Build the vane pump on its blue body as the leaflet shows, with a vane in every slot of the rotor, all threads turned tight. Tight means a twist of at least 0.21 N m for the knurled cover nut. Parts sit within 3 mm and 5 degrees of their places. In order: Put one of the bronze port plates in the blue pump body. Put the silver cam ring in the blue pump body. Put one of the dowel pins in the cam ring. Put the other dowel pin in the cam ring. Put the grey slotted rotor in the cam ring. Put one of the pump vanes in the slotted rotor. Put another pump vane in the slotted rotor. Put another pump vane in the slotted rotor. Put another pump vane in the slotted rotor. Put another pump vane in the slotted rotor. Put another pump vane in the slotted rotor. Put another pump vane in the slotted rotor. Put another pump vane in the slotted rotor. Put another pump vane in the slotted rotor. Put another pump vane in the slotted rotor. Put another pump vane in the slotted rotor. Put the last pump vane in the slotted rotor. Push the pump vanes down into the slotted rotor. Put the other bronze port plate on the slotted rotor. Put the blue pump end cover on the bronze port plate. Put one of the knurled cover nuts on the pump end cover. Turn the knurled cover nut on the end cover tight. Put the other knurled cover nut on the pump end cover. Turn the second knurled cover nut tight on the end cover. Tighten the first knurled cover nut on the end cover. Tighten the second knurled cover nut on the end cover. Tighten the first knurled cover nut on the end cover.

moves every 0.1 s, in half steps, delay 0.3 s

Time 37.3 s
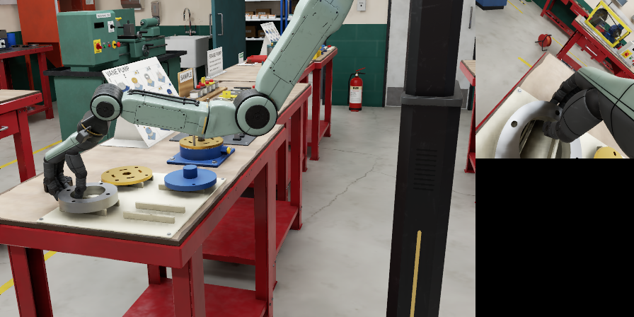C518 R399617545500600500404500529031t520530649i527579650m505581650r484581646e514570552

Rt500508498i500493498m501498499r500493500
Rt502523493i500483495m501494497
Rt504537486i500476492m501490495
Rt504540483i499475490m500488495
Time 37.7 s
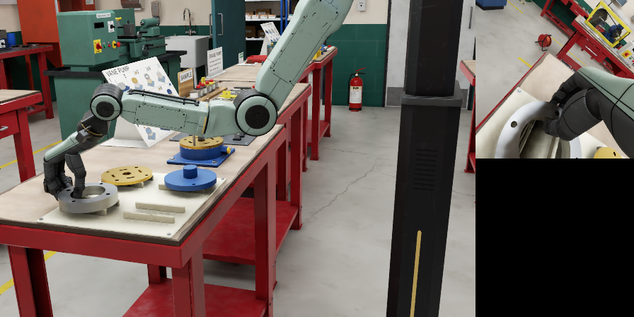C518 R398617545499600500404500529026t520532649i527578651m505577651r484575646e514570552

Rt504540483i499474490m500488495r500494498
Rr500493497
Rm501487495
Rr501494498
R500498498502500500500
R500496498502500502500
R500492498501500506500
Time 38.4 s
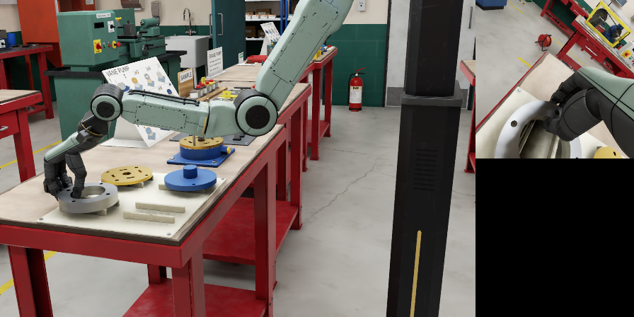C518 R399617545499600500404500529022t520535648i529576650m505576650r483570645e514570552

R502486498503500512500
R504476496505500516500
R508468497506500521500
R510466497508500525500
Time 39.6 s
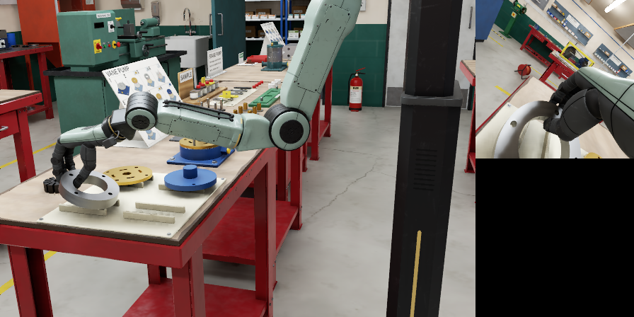C518 R402606544463592511412461527022t521535649i529576650m505576650r484570646e534580551

R525476492508500529500
R525478490508500527500t504540483r500496498
R525480492508500527500
R525482492508500527500
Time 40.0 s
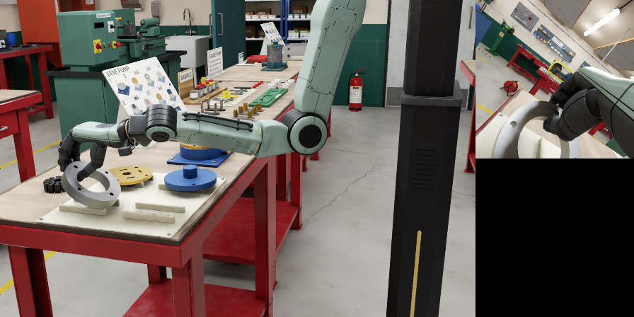C518 R405600543444581517422442523022t521534649i529575650m505576650r484569645e545583552

R527484492508502525500
R525484492506502523500
R521482492506500521500
R516480495505500516500
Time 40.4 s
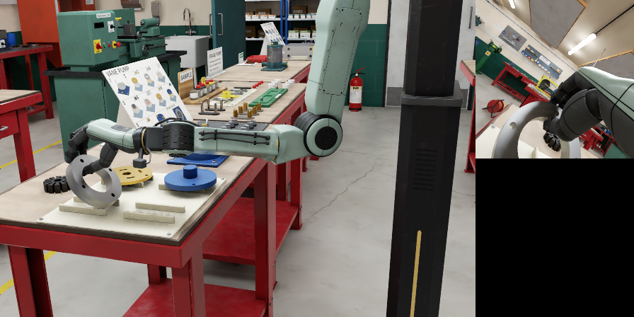C518 R409596542428566521436425519022t521534649i529575650m505575650r484569645e553585554

R512476497503500512500
R508470497503502508500i497478491m500491496r501497499
R506466499501502506500
R504464500t505546482i498482493m500495498r501500500
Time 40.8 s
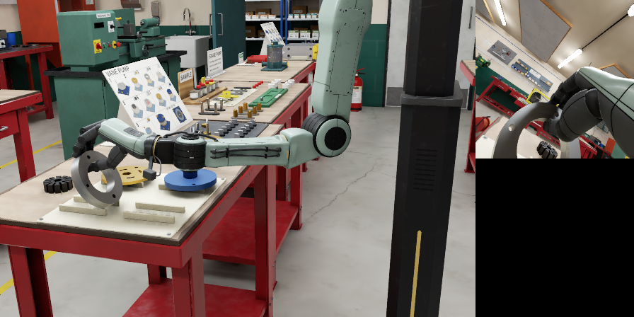C518 R413593540419554524449416515022t520532649i529573650m505574649r484568645e558585555

R504464502i500481492m501494497
R506464500
R506470500r499499500
R506478500
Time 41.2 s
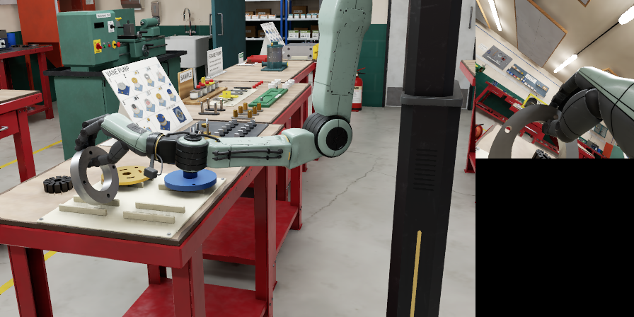C518 R414588540417549525453413514023t520528650i526570649m505570647r485565644e559585555

R504484500
R504488498t504547481m500495498r500502501
hold
R506490500
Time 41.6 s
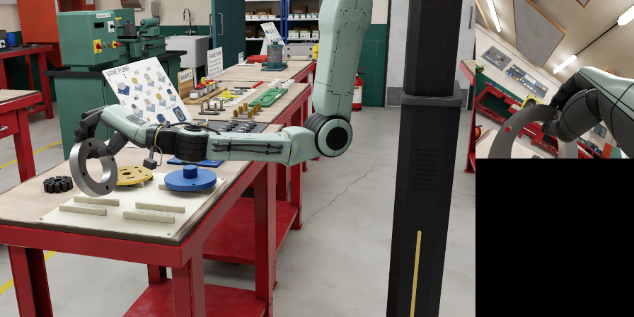C518 R414583540416549525453413514022t520528650i526570649m506570647r484565644e558585555

hold
R506492500498500496500
hold
hold
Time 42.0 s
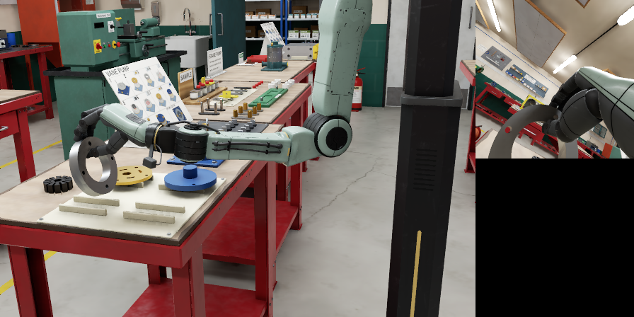C518 R414583540416549525453413514022t520528650i526570649m505570647r484567645e558585555

R504492498500500498500
R506490500
R506488504
R509484513
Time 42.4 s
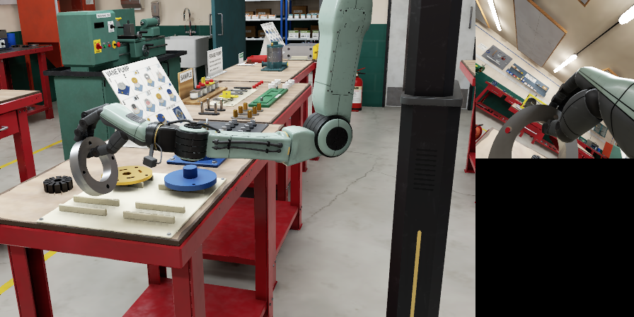C518 R414583540417550525452413514022t520528650i526570649m505570647r484567645e558585555

R512482523498500496500
R515478535
R518474546500500496500
R522472554500500496500
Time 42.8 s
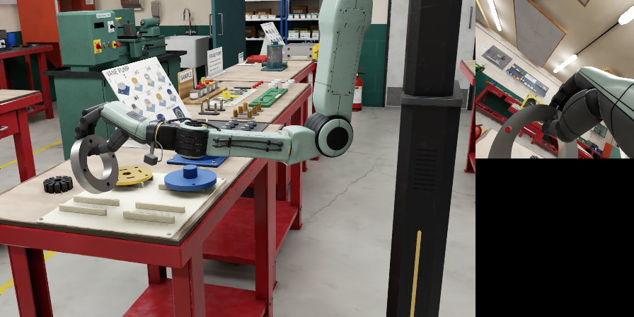C518 R415582542417550525452413514022t520528650i526570649m505570647r484567645e559585555

R525470564498500496500
R526468572499500494500
R530468575499500494500
R530468571
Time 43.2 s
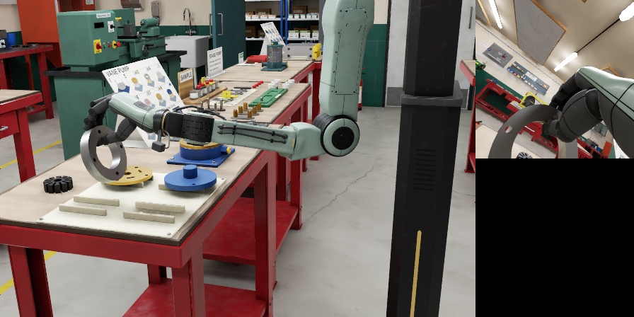C518 R418578553418552525450415514023t520528650i526570648m505570647r484567645e564586557

R531470567500500496500
R529470563
R529472557
R530474553
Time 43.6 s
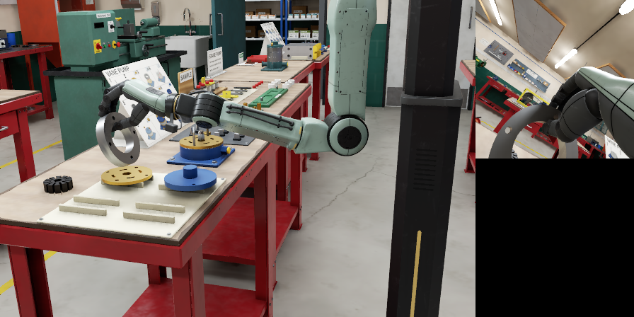C518 R423574569420554524448416515022t520528650i526570649m505570647r484567645e570586559

R528476550498500496500
R528476548
R530478547
R532478547
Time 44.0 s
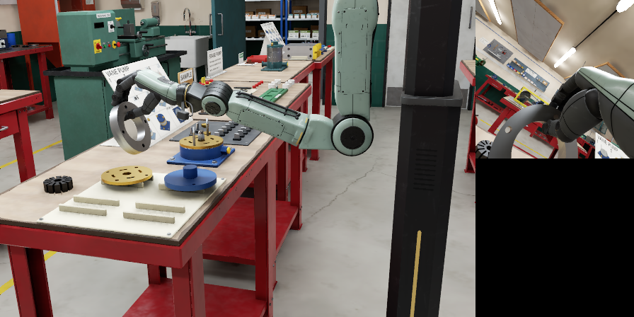C518 R428570583420555524447416514022t520528650i526570649m505570647r484567645e574586558

R532476549
R536474551
R540476553502500498500
R544476556502500500500
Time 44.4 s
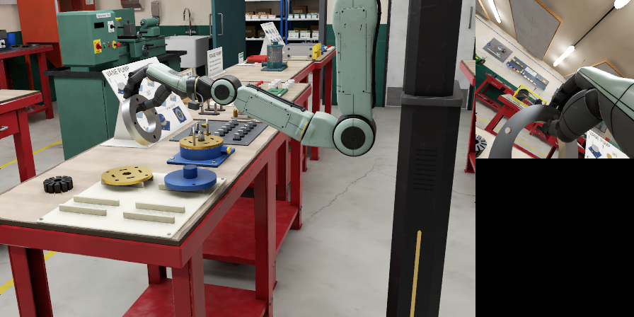C518 R433568592420556523446417515023t520528650i526570648m505570647r484567645e576585556

R545476558
R551476560500500500500
R555476563
R557478563502500500500
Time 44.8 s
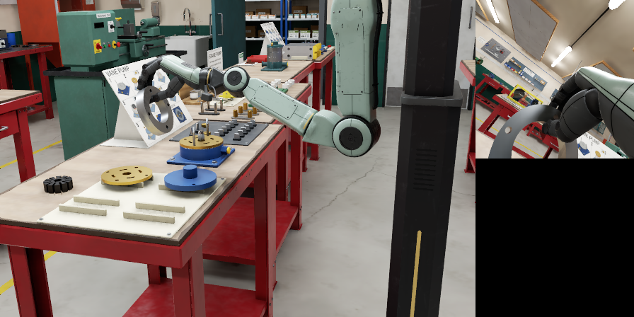C518 R442564606420555524447416514022t520528650i526570649m505570647r484567645e576585554

R559480563502500502500
R561486563500500502500
R561494563500498502500
R557502559502498502500
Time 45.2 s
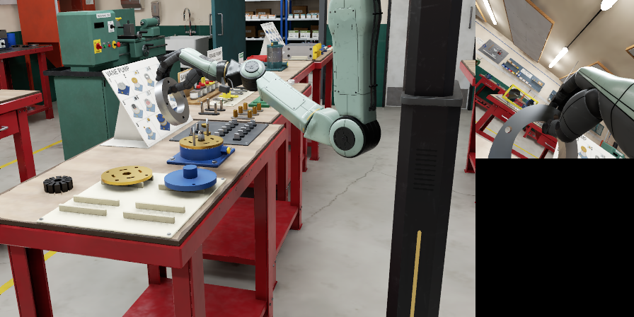C518 R451561619419553524448415513022t520528650i526570649m505570647r484567645e575585552

R554510555502500502500
R548518546500500502500
R541524536
R532528527498500500500
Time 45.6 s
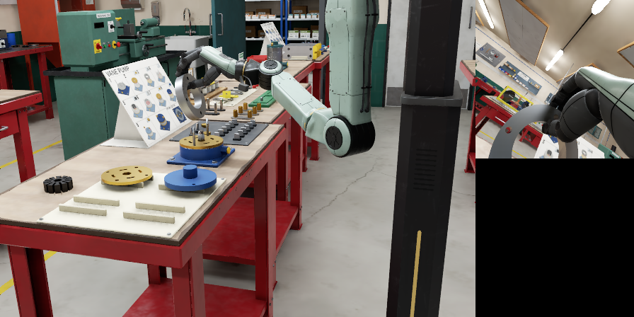C518 R464560633416549524452413511022t520528650i526570649m505570647r484567645e572585552

R523530518
R515526511500500498500
R510522505
R506516499
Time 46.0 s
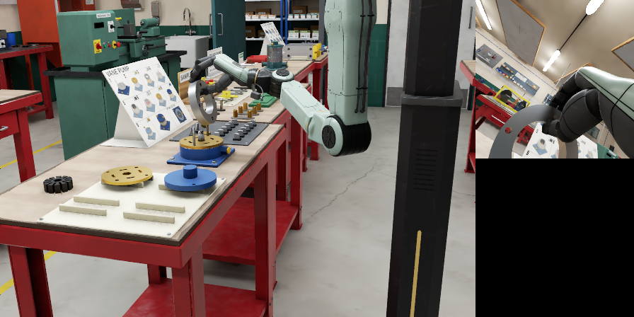C518 R473568643415547524454412511022t520528650i526570649m505570647r484567645e570586554

R504512496
R502504496
R502502496
hold
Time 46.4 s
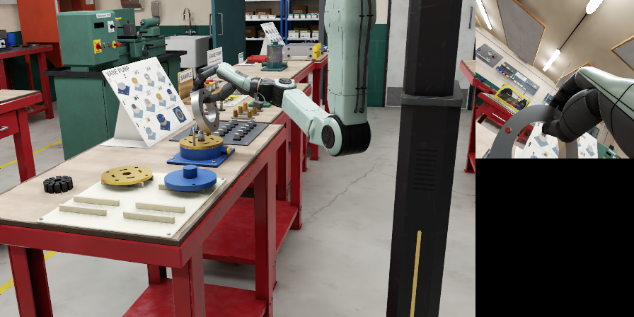C518 R474574645415547525455412511022t520528650i526570649m505570647r484567645e570586553

hold
hold
R506492499
hold
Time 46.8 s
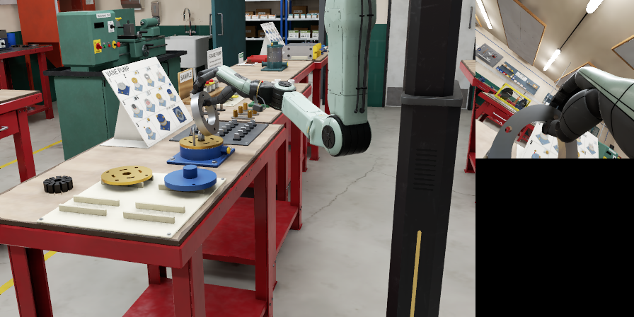C518 R474576645415547524454412511022t520528650i526570649m505570647r484567645e570586553

R504494498
R502496498
R498500498498500496500
R496500498499500494500
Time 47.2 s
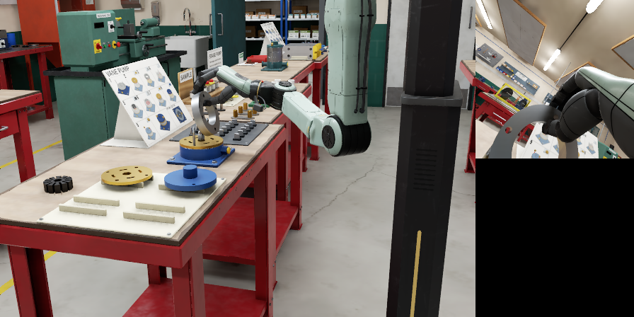C518 R474576645415547525454412511022t520528650i526570649m505570647r484567645e570586553

R492500499497500490500
R490500503495500486500
R488498503495500484500
R488496503496500482500
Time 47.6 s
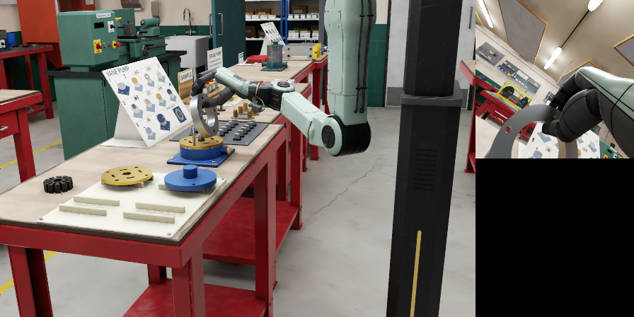C518 R473577645416549524452413512022t520528650i526570649m505570647r484567645e570586554

R490496503496500480500
R492498501494500479500
R492500501494500479500
R492500501496500480500
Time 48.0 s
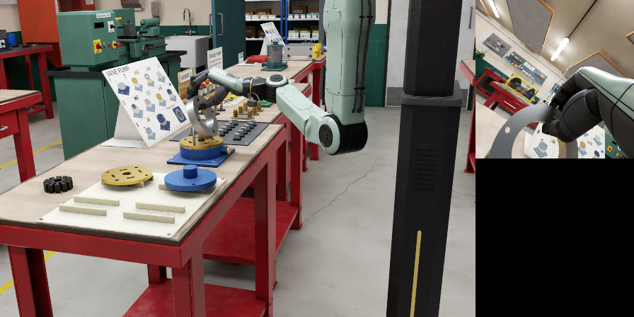C518 R469579646423560522442420515022t520528650i526570649m505570647r484567645e568586557

R494500501496500480500
R494502501494500479500
R494504501494500481500
R494504501494500481500
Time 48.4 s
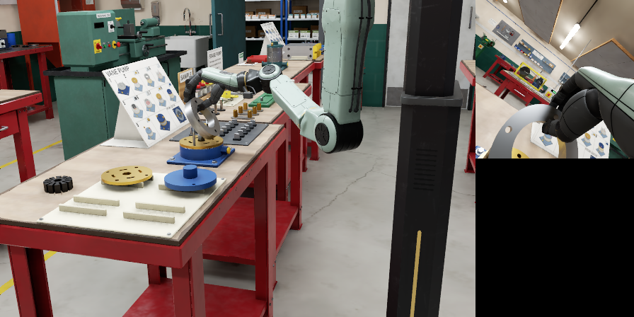C518 R467582647432571519431429518022t520529650i526570649m505570647r484567645e566586561

R494502501494500479500
R494500501496500480500
R494500501496500480500
R494500501494500477500
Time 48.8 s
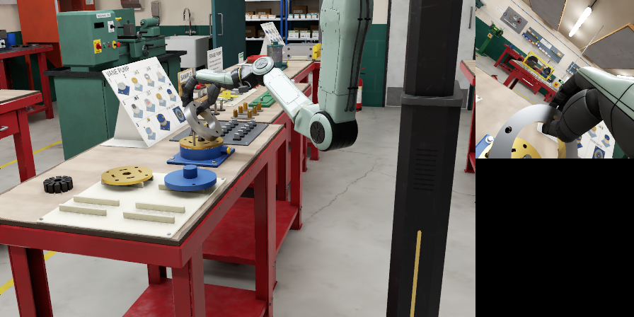C518 R466585647442580516423440521023t520529650i526570649m505570647r484567645e564585565

R492502501494500477500
R492504501494500477500
R492504501492500477500
R492502501494500479500t504544482i500478491m501491496
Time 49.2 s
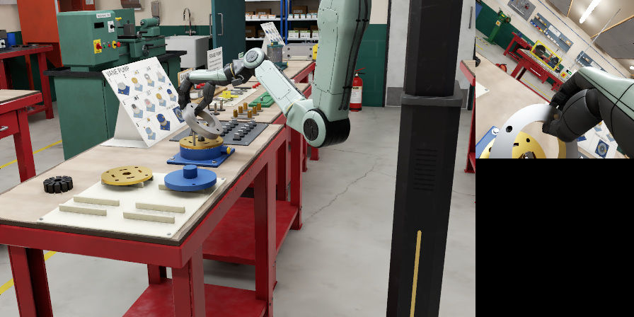C518 R464586647452587513416451522022t520530649i526571649m505571648r484567645e560585571

R494500501496500482500
R496498502495500486500
R498496500497500490500
R500494500499498492500
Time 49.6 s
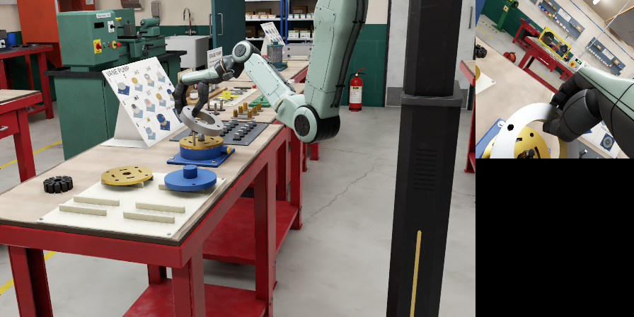C518 R462589648467594509409466525022t520531649i526572649m505573648r484567645e555583577

R502492498
Rt504542483i500476490
R504488498500500500500
hold
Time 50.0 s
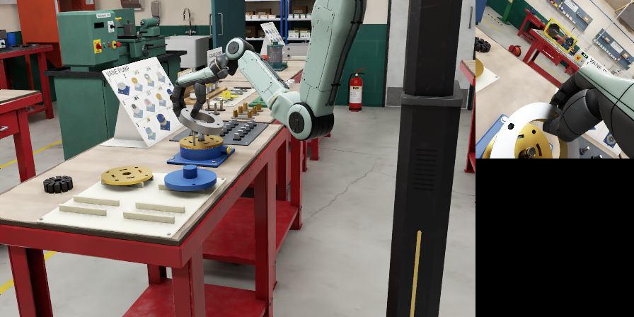C518 R461591648474596507407473525022t520532649i527573650m506573648r484567645e552582580

hold
R504486496500500500500
R502488496498500498500
R500492498499500494500
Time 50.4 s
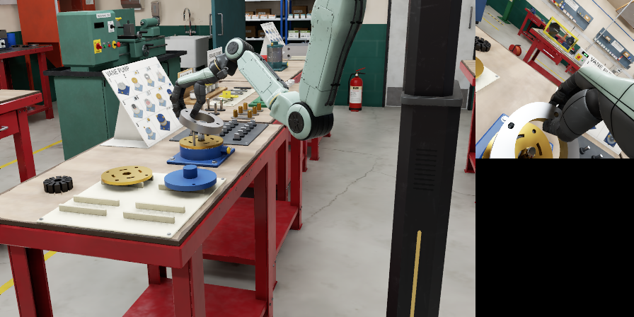C518 R461591649475597506407474525022t521532649i528573650m506573649r484568645e551582580

R498496498497498490500i498475489m500489494
R496500500495498486500
R494506500495500484500
R494510500495500486500
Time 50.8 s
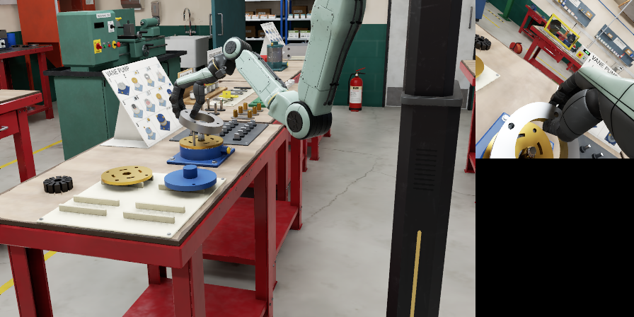C518 R461592649477597506406476526022t521532649i528573650m506573649r484568645e550582581

R496512500495500488500
R498514500497500488500
R498518500497500490500
R498520500
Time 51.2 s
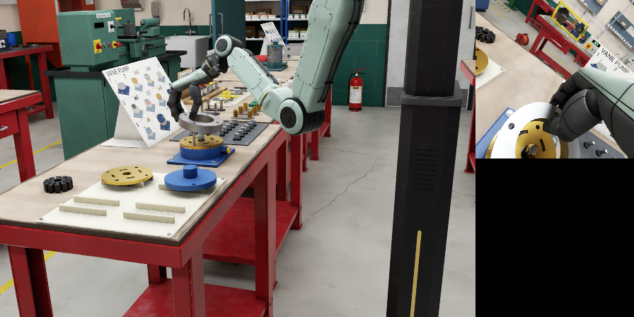C518 R460595649489599501404489527022t520532649i527573650m505573648r484568645e546580585

R500518498
R500518498500500498500
R500520500
R500518500500500498500t505540484i499474489m501487495r500498499
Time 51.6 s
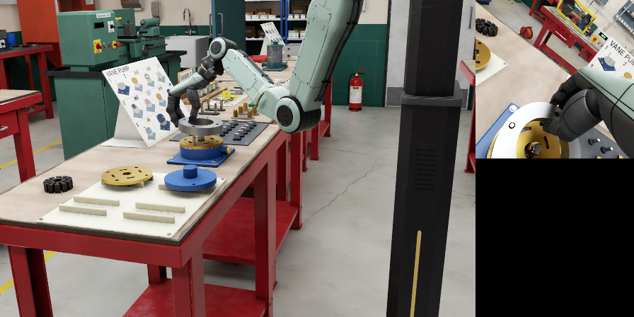C518 R459599649494600500404495527022t520532649i527573650m505574648r484568645e544579587

R500514500500500498500
R498512500498500496500
R498510500
R500504500500500498500
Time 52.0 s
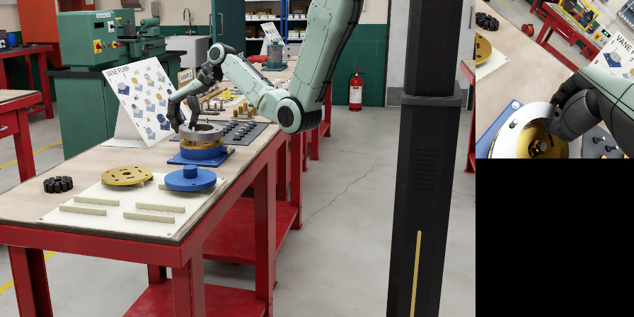C518 R459603649496600499404497527022t520533649i527574650m505574648r484568645e544579586

R500500498500500498500
hold
hold
R500490500
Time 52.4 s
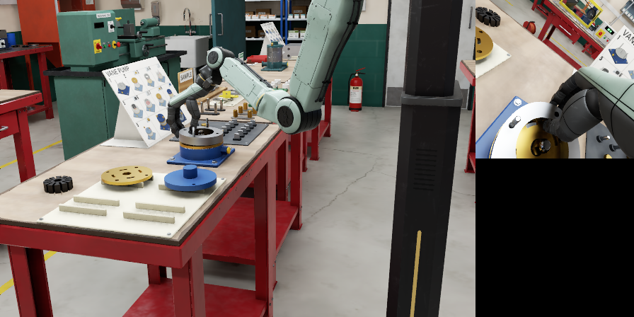C518 R459607649499600498404499527022t520532649i527574650m506574649r484568645e544579586

hold
R500502500500500502500t503531490i499480492m500490495
Rt501511498i500493498m500497499r500499500
Rt500499500i501500500m500501500r500501500
Ri501501500
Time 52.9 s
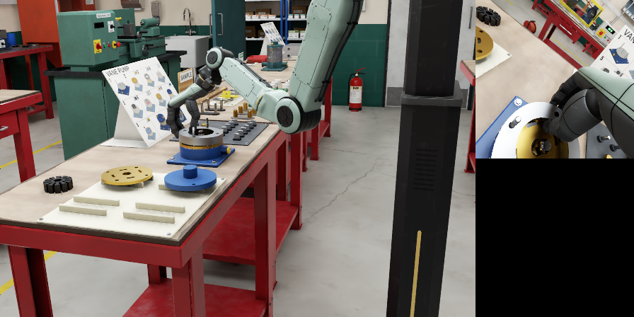C518 R459607649499600498404500527022t520532649i527573650m506574649r484568645e544579586

Ri500501500m500501500r500502500
Rt500501500i499501500m500501500
Rt500498500i499503500m500503500r500503500
Rt500496499i500507499m500508500r500509500
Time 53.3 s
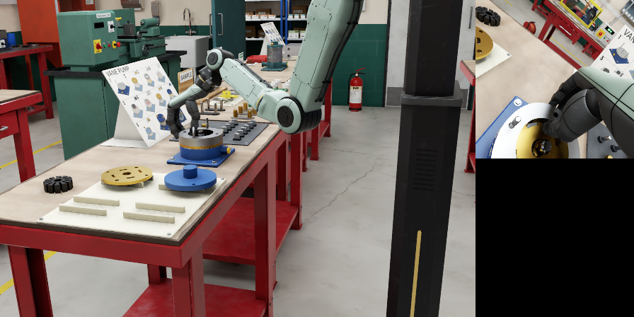C518 R459608649498600498404499527026t520530649i527574650m505575649r484568645e544579586

Rt500493499i500510499m500510500r500515500
Ri500510500m500510501r500516500
Rt500497500
Rr500505500
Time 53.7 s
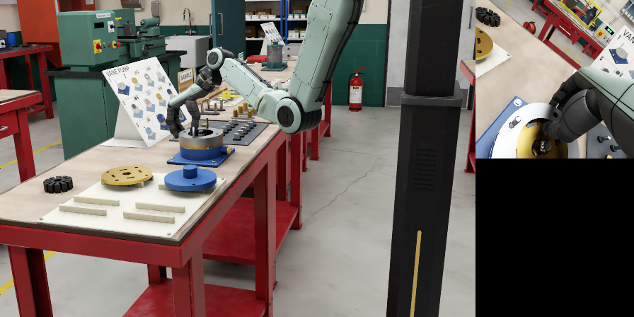C518 R459607649498600498404499527032t520528649i527579650m505579649r484573645e544579586

R500498500t499499501
R500492500
R500480500
R500462500
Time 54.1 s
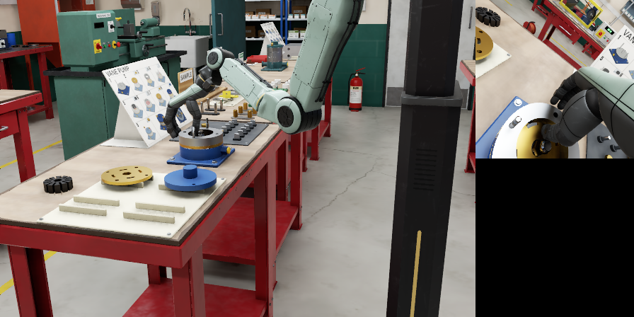C518 R459607649498600498404499527045t520524648i527588650m505588650r484588645e544579586

R500448500t500501500
R500452500
R500464500
R500482500
